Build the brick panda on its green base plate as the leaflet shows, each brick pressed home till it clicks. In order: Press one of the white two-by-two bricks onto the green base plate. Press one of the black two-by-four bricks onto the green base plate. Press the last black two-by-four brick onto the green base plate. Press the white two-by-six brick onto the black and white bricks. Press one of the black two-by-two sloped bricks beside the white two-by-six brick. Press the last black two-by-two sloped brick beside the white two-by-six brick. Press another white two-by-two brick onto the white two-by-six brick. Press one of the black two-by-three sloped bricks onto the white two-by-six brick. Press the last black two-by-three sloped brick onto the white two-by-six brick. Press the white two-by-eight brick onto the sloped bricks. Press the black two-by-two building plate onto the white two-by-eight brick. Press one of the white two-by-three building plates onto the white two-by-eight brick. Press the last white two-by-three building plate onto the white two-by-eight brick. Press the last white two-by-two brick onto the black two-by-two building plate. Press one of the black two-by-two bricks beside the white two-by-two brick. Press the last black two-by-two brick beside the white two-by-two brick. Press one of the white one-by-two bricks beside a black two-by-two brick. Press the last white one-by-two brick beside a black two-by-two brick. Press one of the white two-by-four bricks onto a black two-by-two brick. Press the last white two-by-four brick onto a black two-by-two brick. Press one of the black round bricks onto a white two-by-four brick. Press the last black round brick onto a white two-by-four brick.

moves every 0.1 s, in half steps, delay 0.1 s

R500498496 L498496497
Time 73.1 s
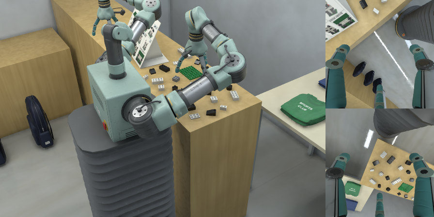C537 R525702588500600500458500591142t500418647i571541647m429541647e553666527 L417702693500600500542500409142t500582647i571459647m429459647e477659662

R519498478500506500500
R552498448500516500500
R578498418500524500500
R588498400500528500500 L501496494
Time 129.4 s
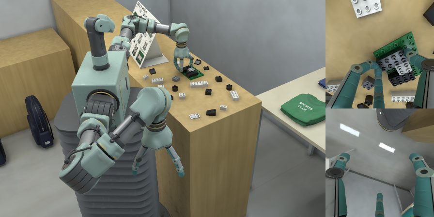C537 R486703449500600501591500541142t500418647i571541647m429541647e434679420 L513770706498600498587502550039t500566645i505493644m495493644e446699709

L495500498501500497500
L495496498501500497500
hold
hold
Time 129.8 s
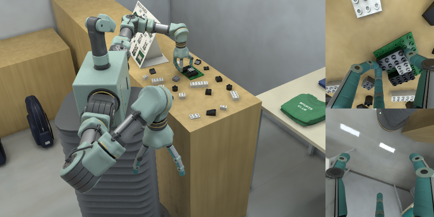C537 R487702450500600500591500541142t500418647i571541647m429541647e434679420 L513770706500600499587500550039t500566645i505493644m495493644e444698709

hold
hold
hold
Lt500499502i497506498m503506498
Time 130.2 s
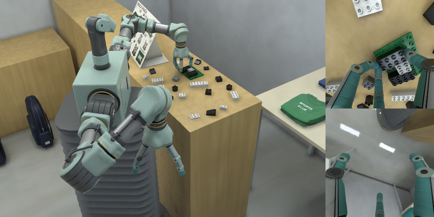C537 R486702450500600500591500541142t500418647i571541647m429541647e434679420 L513770706499600499587501550039t500566645i505493644m495493644e444698709

Lt500510499i507500502m493500502
Lt500511498m494500502
Lt500513497i505499502m495499502
Li503499501m497499501
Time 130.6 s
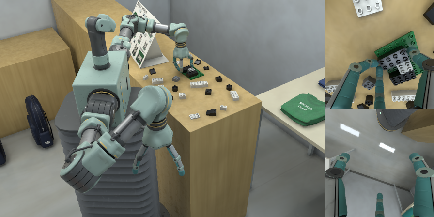C537 R486702450500600500591500541142t500418647i571541647m429541647e434679420 L513770706499600499587501550051t500577644i510494646m490494646e444698709

Lt500505500
hold
Lt500497502
Lt500496502
Lt500496502
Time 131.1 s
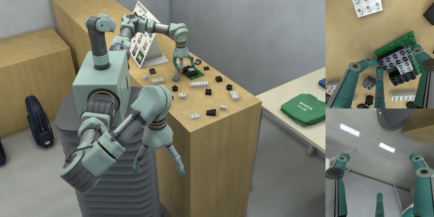C537 R487702450500600500591500541142t500418647i571541647m429541647e434679420 L513770706499600499587501550058t500583644i512493646m488493646e444698709

Lt500497502
Lt500498501
hold
L498492496
L498466492500492500500
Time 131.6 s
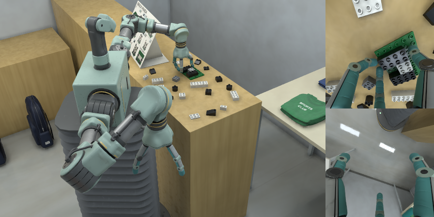C537 R487702450500600500591500541142t500418647i571541647m429541647e434679420 L513770706499600499587501550055t500578646i512493646m488493646e444698709

L503440480500482500500
L520436450502462499500
L541452418502444499500
L558476395500426500500
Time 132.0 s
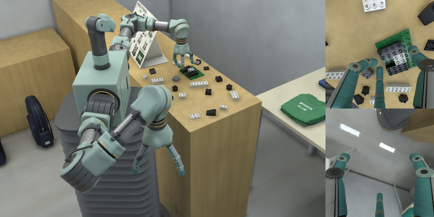C537 R486702450500600500591500541142t500418647i571541647m429541647e434679420 L514762701500600499579501561055t500578646i512493646m488493646e444697709

L565490386500416500500
L566498384500412500500
L564500385500412500500
L557504393500418500500
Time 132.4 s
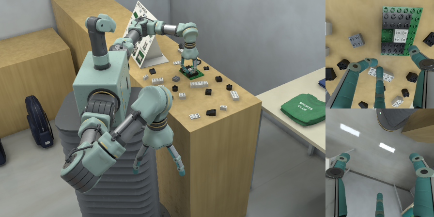C537 R487702450500600500591500541142t500418647i571541647m429541647e434679420 L526760682500600500542500591055t500578646i512493646m488493646e457702707

L550508404500426500500
L539516426500442500500
L527520449500458500500
L515518473500476500500
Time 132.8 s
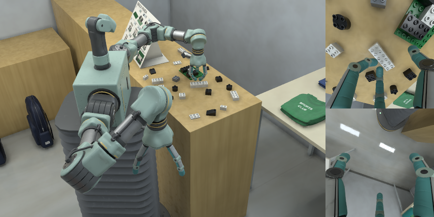C537 R487702450500600500591500541142t500418647i571541647m429541647e434679420 L534762666500600500502500600055t500578646i512493646m488493646e472708701

hold
L499502498499496498500
hold
hold
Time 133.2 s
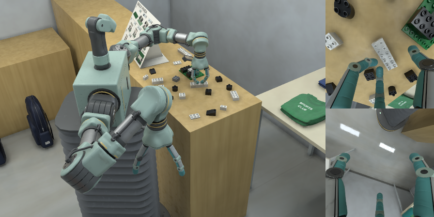C537 R487702450500600500591500541142t500418647i571541647m429541647e434679420 L536764664500600500494500600055t500578646i512493646m488493646e476710700

hold
Lt500489501i498501500m502501500
Lt500477503
Lt500478502
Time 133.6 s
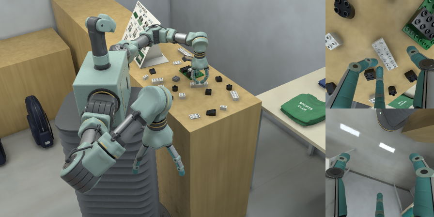C537 R487702450500600500591500541142t500418647i571541647m429541647e434679420 L536764664500600500494500600046t500567648i511493647m489494647e475710700

Lt500480500
Lt500487498
hold
hold
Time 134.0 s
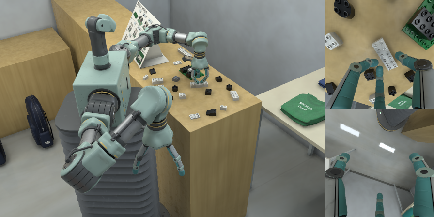C537 R487702450500600500591500541142t500418647i571541647m429541647e434679420 L536764664500600500494500600031t500547647i510494646m490494646e475710700

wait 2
L498514501
L498530501
L498540501
L498538501
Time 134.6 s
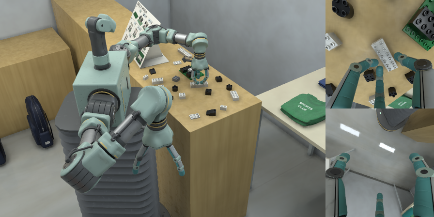C537 R487702450500600500591500541142t500418647i571541647m429541647e434679420 L536766664500600500494500600030t500545647i510494646m490494646e475711700

L498524501
L497512499
hold
hold
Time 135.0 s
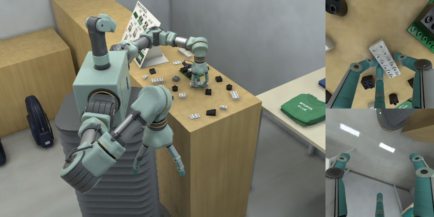C537 R487702450500600500591500541142t500418647i571541647m429541647e434679420 L536772664500600500494500600030t500545647i510494646m490494646e475713699

hold
Lt500496500
Lt500488500
Lt500488500
Lt500488500
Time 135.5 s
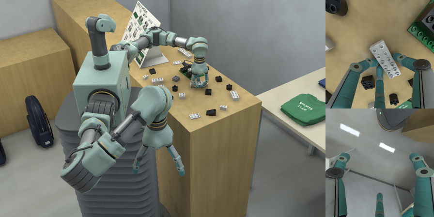C537 R487702450500600500591500541142t500418647i571541647m429541647e434679420 L536772664500600500494500600027t500541647i510494646m490494646e475713699

Lt500491497i487509492m513509492
Lt500481493i475517481m525517481
Lt500473487i468521470m532521470
L496494502500502500500t500471487i472518474m528518474
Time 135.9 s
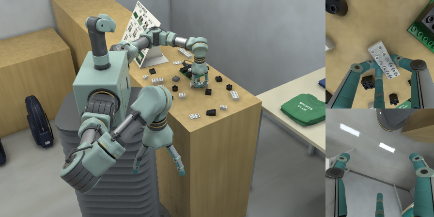C537 R487702450500600500591500541142t500418647i571541647m429541647e434679420 L536772664500600500494500600019t500537647i506495644m494495645e475713699

L496472509500510500500t500469487i471518474m529518474
L491448521500522500500t500470488
L483440548500542500500
L474450576500560500500
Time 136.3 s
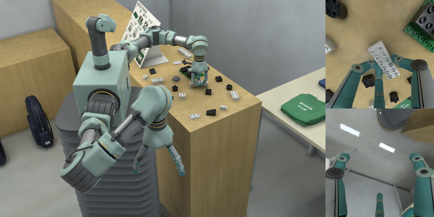C537 R487702450500600500591500541142t500418647i571541647m429541647e434679420 L535767666500600500502500600018t500536646i505495644m495495645e473710701

L467468598500576500500
L463478607500584500500
L464484609500588500500
L463486607502588499500
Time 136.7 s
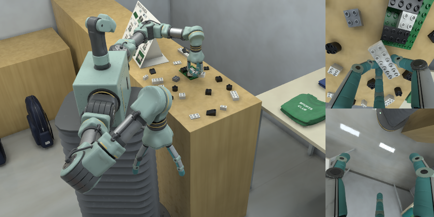C537 R486702450500600500591500541142t500418647i571541647m429541647e434679420 L531762680500600500538500593018t500536646i505495645m495495645e465705704

L468492595502580499500
L470498583502570499500
L478508560502554499500
L483514544503540501500
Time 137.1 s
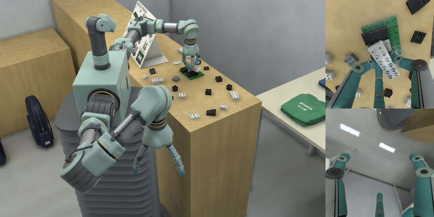C537 R487702450500600500591500541142t500418647i571541647m429541647e434679420 L526761697500600500576500565018t500536646i505495645m495495645e456701707

L490512524503524501500
hold
hold
hold
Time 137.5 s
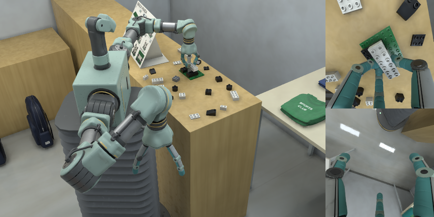C537 R487702450500600500591500541142t500418647i571541647m429541647e434679420 L524763703500600501587500549018t500536646i505495645m495495645e454701707

L499502498499500498500
L499506498496500497500
L500508500
L498506501
